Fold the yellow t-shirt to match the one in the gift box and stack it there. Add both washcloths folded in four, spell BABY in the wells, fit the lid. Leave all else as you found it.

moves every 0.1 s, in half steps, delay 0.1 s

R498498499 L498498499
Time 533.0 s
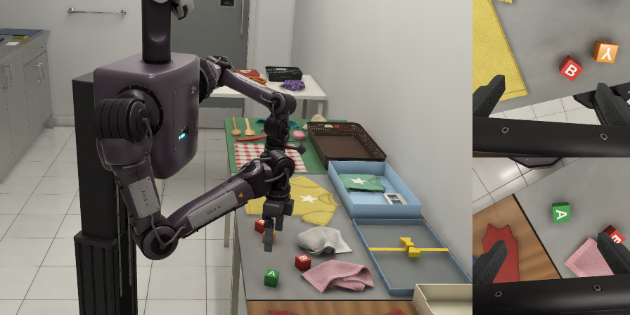C521 R532684580500600500530500595110e456663544 L538688671500600500470500405110e486600719

B500503504
B500511513
R497500501 B501521526
B501531538
B501540548
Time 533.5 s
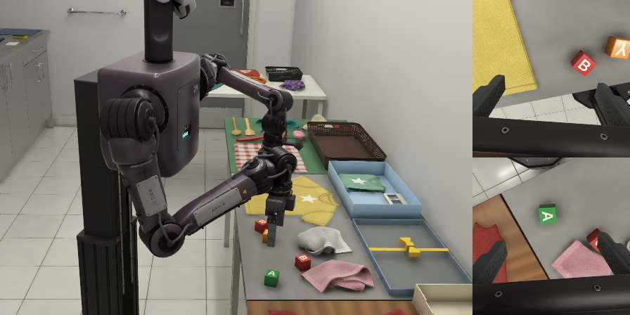C521 R535684594500600500524500597110e463663553 L535687685500600500476500403110e479600729

B500546556
L497500503 B500549561
B500550562
B500550561
B499547557
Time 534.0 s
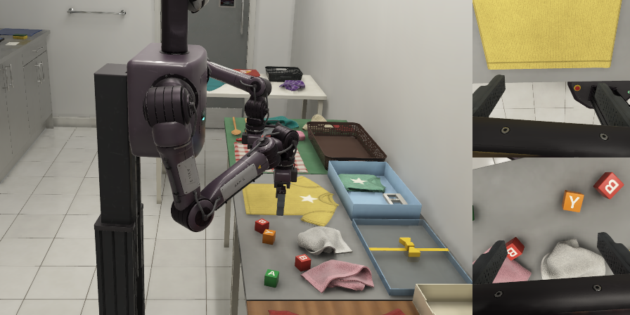C521 R540684638500600500503500600110e476663578 L521688727500600500497500400110e460600754

B500541551
B500533542
B501524531
B501515518
B501506508
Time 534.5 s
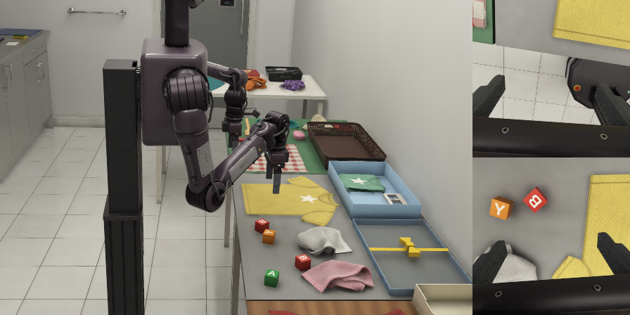C521 R537684672500600499487501599110e484663604 L504688756500600499513499401110e438600776

B504504510
B510508522
B517515537
B522521549
B526526559
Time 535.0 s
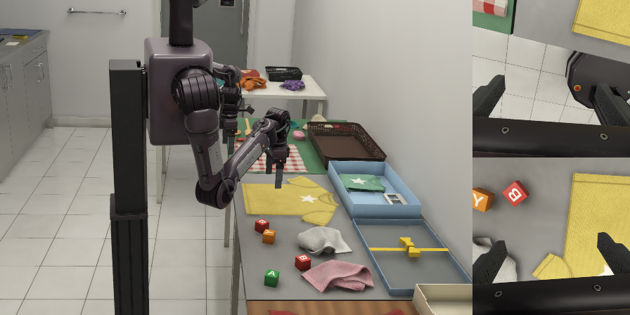C521 R539684684500600500479500598110e491663613 L499687765500600500522500402110e432600780

B529529566
B531530571
B531531573
B530531572
B528529568
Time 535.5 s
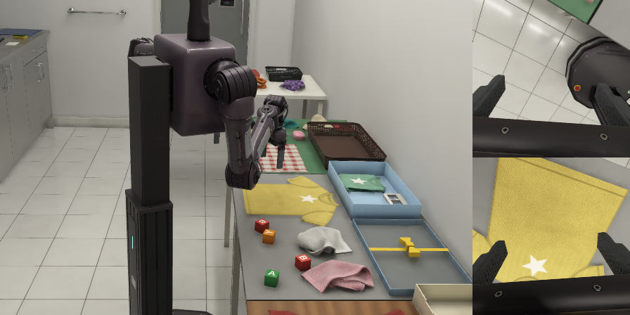C521 R539684727500600500454500589110e510663644 L479688795500600500546500411110e411600790

B526526562
B523522553
B518517542
B512511528
B506506514
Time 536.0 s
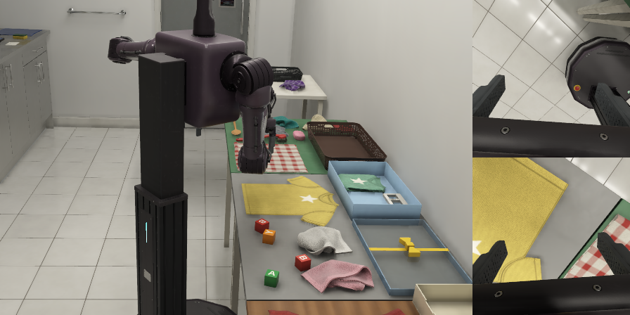C521 R531684759500600499437500577110e520663673 L458688813500600499563500423110e391600794

hold
hold
hold
hold
hold
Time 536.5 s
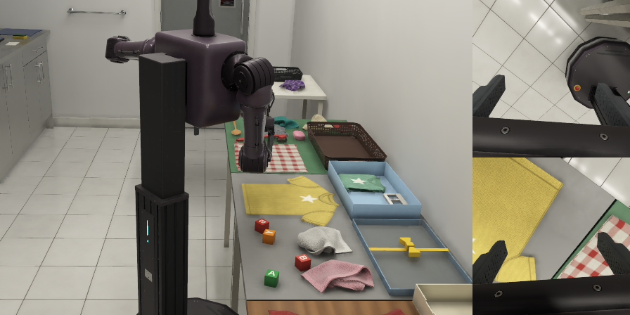C521 R530684760500600500436500577110e521663676 L457688813500600500564500423110e389600795

hold
hold
hold
hold
hold
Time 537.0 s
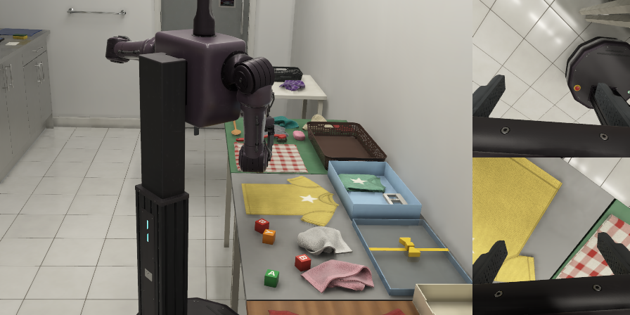C521 R530684760500600500436500577110e521663677 L457688814500600500564500423110e389600795

R500498500
R503498510504494495500
R505496524508486490500
R507494542512478486500
R508490559519470480500
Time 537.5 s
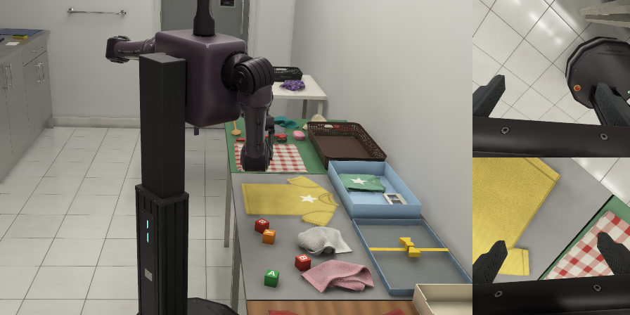C521 R531684765505600504430501572110e522662678 L457688814500600500564500423110e389600795

R506486576524460473500
R500482589526452468500
R495480597527444466500
R484480602526434463500
R473482603526426459500
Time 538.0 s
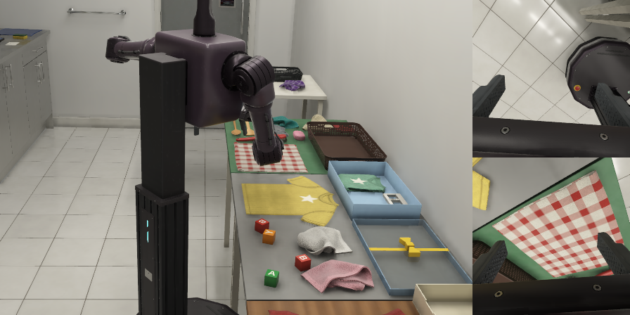C521 R531679791525590536406515530110e535657687 L457688814500600500564500423110e389600795

R462490597524420458500e559462539
R455502583519414460500e561454540
R454518565510412461500e559448539
R463536543501412461500e559442539
R479554520494412463500e558436537
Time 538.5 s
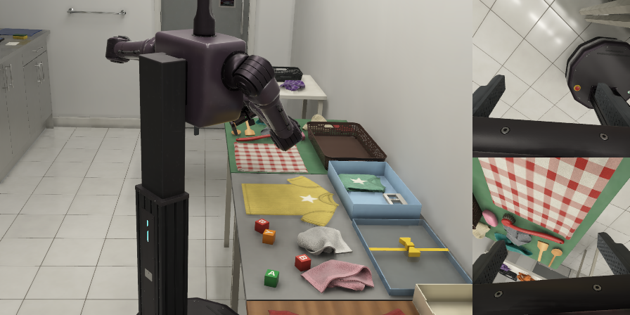C521 R520681812517575563418547467110e548647696 L457688814500600500564500423110e389600795

R502566496484416465500e555430534
R530570474476424469500e550426531
R562568454470434473500e547422528
R588560439463444479500e540422523
R607544429460454481500e532422522
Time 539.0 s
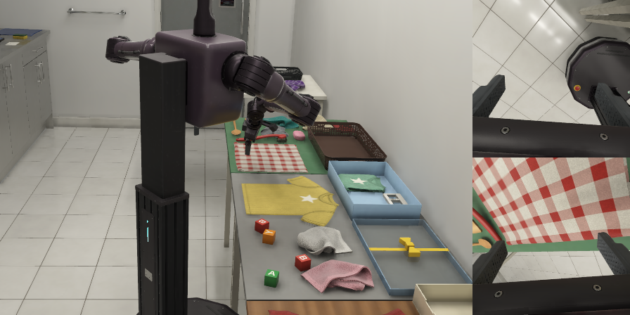C521 R531701805497588548482547414110e566624705 L457688814500600500564500423110e389600795

R620524424459464485500e527424518
R622502423461474489500e522430515
R617486425464484492500e517434511
R609474430468490493500e511442509
R595468437474496496500e508448512
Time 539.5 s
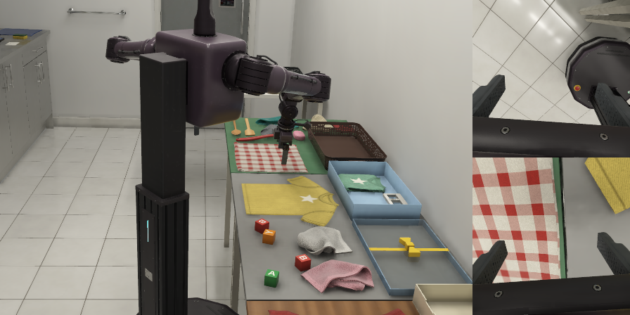C521 R563701786499599515506515401110e573605707 L457688814500600500564500423110e389600795

R576464447477500497500e503454510
R559466457483500499500e500468511
R543474470487502499500e495478507
R525484480494502500500
R509492489
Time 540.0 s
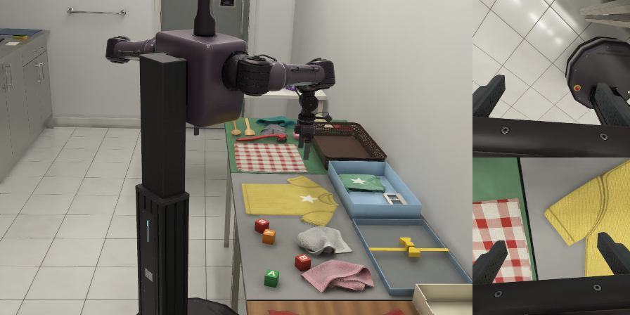C521 R578694776500600501506501400110e574597707 L457688814500600500564500423110e389601794

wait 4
R500498496
hold
hold
R498498495
hold
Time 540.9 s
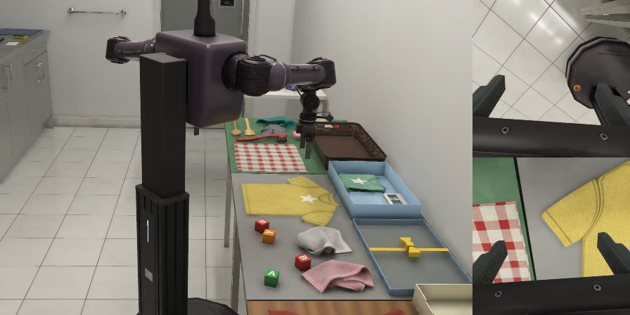C521 R578694776500600500506500400110e575596706 L457688814500600500564500423110e389601794

L500500496
L500500494498498499500
L504502491499496497500
L505504489497496497500e503510499
L506506485497496497500e503512499
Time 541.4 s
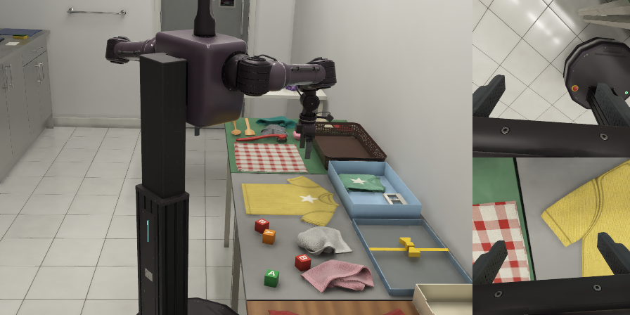C521 R578694775500600500506500400110e575596706 L457689812501600498566498425110e388602794

L509508484495494496500e504510502
L510510480493492495500e503514499
L515510478494492493500e503518497
L520512473494492493500e503522497
L524512469492492493500e507524499
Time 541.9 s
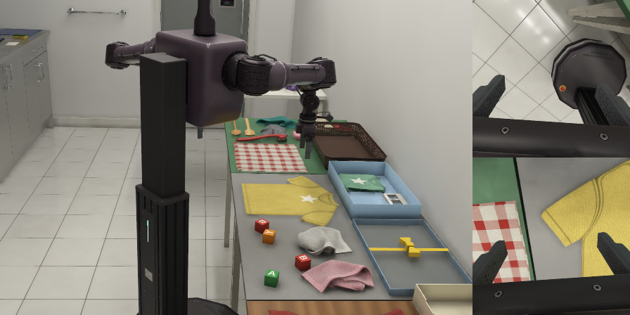C521 R578694775500600500506500400110e575596706 L461692807507600493571490430110e388607792

L530512465489492491500e508530497
L535514462489494489500e510534496
L543514459489494489500e513534499
L549512453487494488500e517536501
L555508449486496488500e521540502
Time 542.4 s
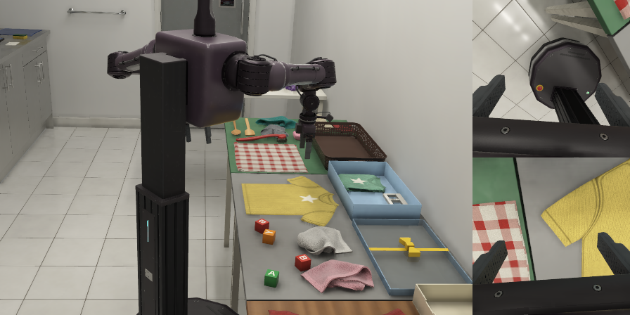C521 R578694775500600500506500400110e575596706 L472696797516597483573476436110e391616791

L561506445484496487500e525544502
L567502441484498487500
L573500437486502486500
L577494434486504486500e544544509
L578488430484506487500e549540513
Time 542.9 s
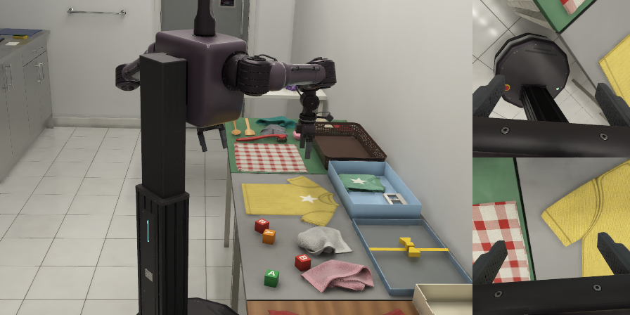C521 R578694775500600500506500400110e575596706 L489697783527592471570461441110e397626791

L578484426486510488500e555540514
L578480422488512487500e560536516
L576476421487514488500e567530521
L569474420489516489500e572526521
L563472420493518491500e573520521
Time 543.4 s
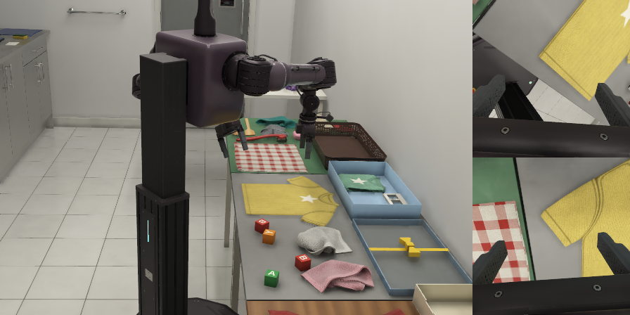C521 R578694775500600500506500400110e575596706 L511692763533584456558446440110e413636795

L555472419495520491500e577512523
L547472422497522492500e581504524
L537474426500522496500e583496525
L528478432503524497500e583488525
L519484437505524498500e581480524
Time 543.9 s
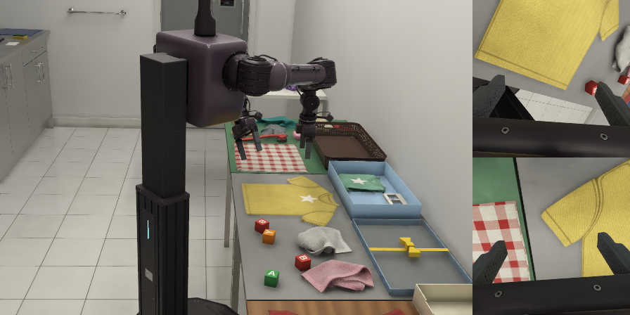C521 R578694775500600500506500400110e575596706 L524686742528581448542441431110e433638802

L511490446509524499500e579474524
L503494456511522500500e576468520
L497500466514522502500e572462519
L493504475516522502500e571456516
R499498497 L490508487518520503500e566452514
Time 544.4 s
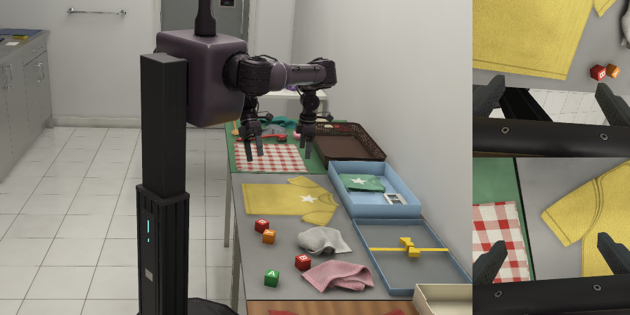C521 R578694775500600500506500400110e575596706 L525685730516587453524451416110e458628809

L488514497520518504500e560450512
L486516507522514505500e555448509
L484516517522514505500e549446507
L485516526522512505500e543446505
L485516531522510505500e540448501
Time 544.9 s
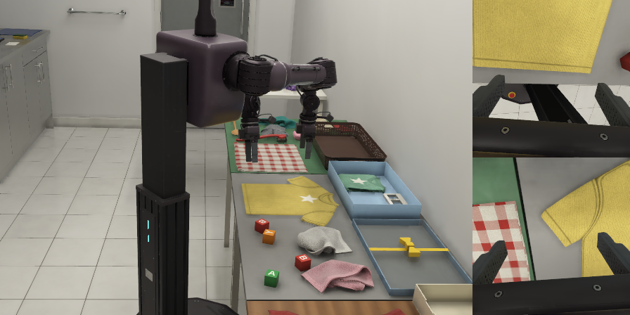C521 R578694775500600500506500400110e575596706 L522689732507594468513467406110e470617811

L487514536522508505500e535452499
L489512539520508504500e532452496
L490510539520506504500e527454498
L491508537518504503500e523458496
L492506536516504502500e516466498
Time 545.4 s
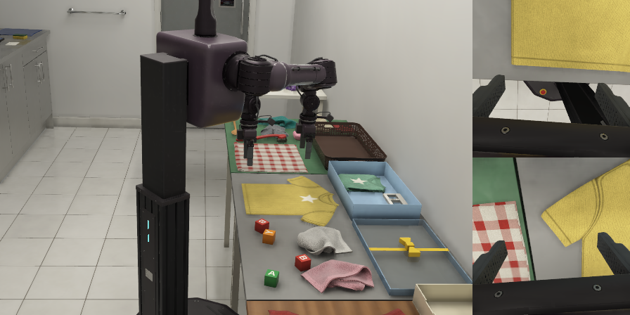C521 R578694775500600500506500400110e575596706 L519692743502599487508487401110e479603811

L493504534514502502500e515468495
L494502530513502501500e513472495
L496500524510502502500e508484497
L498500516508500501500e509488495
L496500509e503490499
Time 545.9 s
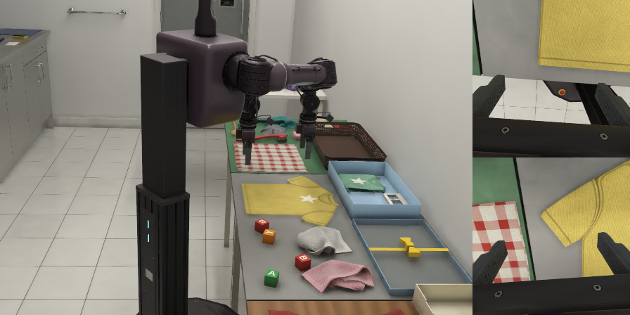C521 R578694775500600500506500400110e575596706 L518693752500600498506498400110e483596810

hold
hold
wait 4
L497498497
hold
hold
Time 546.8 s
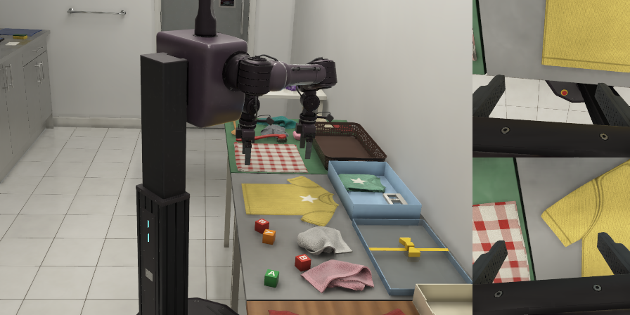C521 R578694775500600500506500400110e575596706 L518693752500600499506499400110e483594810

R499502497500500500482 L501502498502500501482
R500518496 L502518496
R499534493500500500464 L500536496500500500464
R500542494 L500544496
R498544495500500500460 L500544496501502498460
